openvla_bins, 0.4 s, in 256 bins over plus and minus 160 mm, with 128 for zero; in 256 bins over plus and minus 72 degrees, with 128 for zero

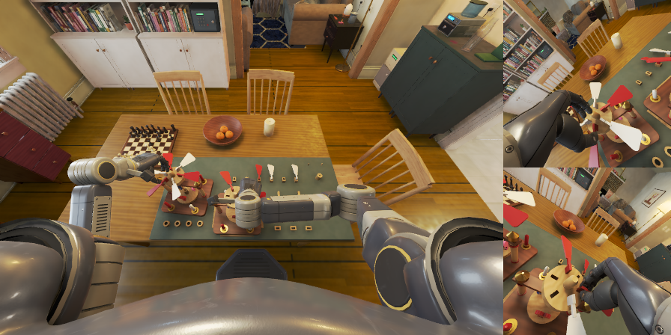R -27 110 660, -7 49 87, 10 -86 49, 0, tips 15 40 124, 22 54 126, 6 55 125, -10 43 56, -22 42 51. L -341 27 635, 0 53 85, -18 83 -52, 36, tips 15 -21 125, 24 -72 126, 6 -72 125, -10 -40 66, -21 -39 60. Base. Head 0 58. Camera 871, 0 -53 -85

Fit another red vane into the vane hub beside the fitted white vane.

127 124 123 129 132 126 0 127 127 129 128 128 128 128 126 127 128 128 128 128 128 128 128 128 128 128 128 128 96 128 128 128 128 128 128 128 128 128 128 128 128 128 128 128 128 128 128 128 128
